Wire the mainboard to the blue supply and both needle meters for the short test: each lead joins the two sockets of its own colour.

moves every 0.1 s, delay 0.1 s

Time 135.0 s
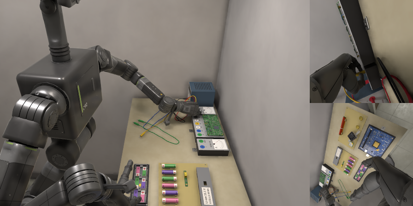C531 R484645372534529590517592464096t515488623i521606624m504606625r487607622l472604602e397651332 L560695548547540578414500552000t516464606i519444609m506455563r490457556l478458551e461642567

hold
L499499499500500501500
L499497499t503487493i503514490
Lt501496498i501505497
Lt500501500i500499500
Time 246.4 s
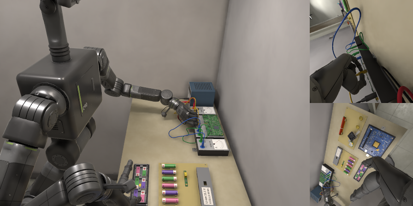C531 R484645372534529590517592464096t515488623i521606624m504606625r487607622l472604602e397651332 L560693517593536498502500600001t518465607i519444609m507455562r489457556l478458551e442662555

Lt499506500i499493499m500500502r500501501l500501501
Lt500506500i499493499m500501506r501503503
Lt500503500r500502506l501502505
Lt500499500m500500506r500501504l501501503
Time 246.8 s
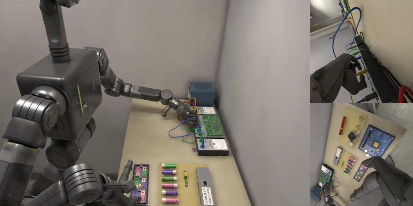C531 R484645372534529590517592464096t515488623i521606624m504606625r487607622l472604602e397651332 L560693517593535498502500600007t517470607i518439608m507456564r490458557l478459551e443662556

Lt500499500m499500506r500500503l501501506
L499500500r500500502
L496499500m500500503r500500502l500501504
L490497500r500500502l500500502
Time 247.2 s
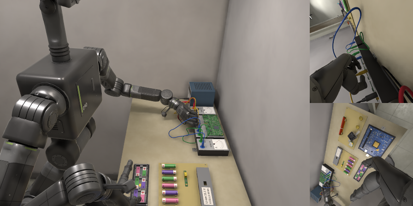C531 R484645372534529590517592464096t515488623i521606624m504606625r487607622l472604602e397651332 L560693517593535498502500600010t517471607i518435608m506457573r490460562l479461558e442662556

L483493501m500500501r500500502
L474488502r500500502
L467484503500500501500r500500502e471482521
L465483505500496504500e473467532
